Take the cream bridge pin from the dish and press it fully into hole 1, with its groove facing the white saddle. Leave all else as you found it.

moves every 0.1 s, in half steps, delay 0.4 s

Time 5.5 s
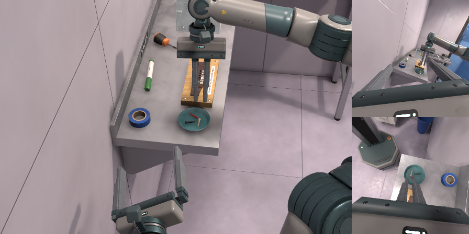C546 R513739494496591458400500509014e596689498 L482708422495507600591459507128e524772323

R503520493496500501500
R504510497
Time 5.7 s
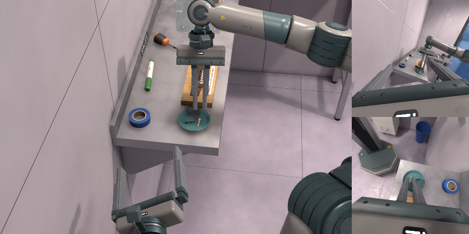C546 R512742490496586449400500508014e596693496 L482708422495507600591459507128e524772323

hold
hold
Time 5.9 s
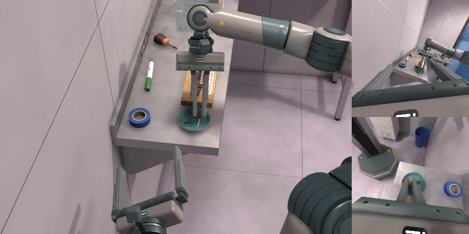C546 R512744488496585447400500508014e595694496 L482708422495507600591459507128e524772323

hold
hold
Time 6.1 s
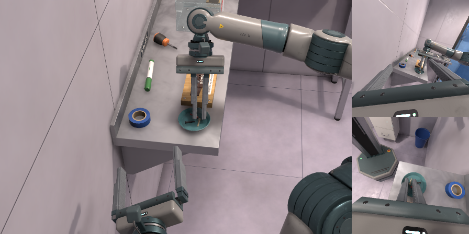C546 R512746488496584446400500508014e595696496 L482708422495507600591459507128e524772323

R504500497
R506504497500502502500
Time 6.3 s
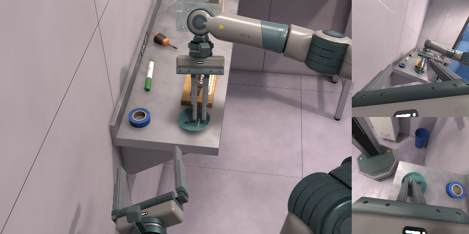C546 R512747488496584446400500508014e595696496 L482708422495507600591459507128e524772323

R506506497
R506508499
R504506499
hold
